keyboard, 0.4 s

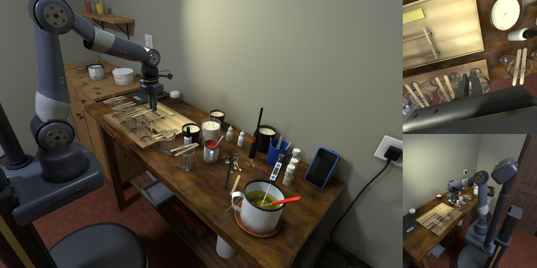R -196 459 920, 0 100 0, 73 0 -68, 9. Base. Camera 618, 2 54 84, 100 -4 0

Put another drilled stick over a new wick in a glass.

> f1 x3
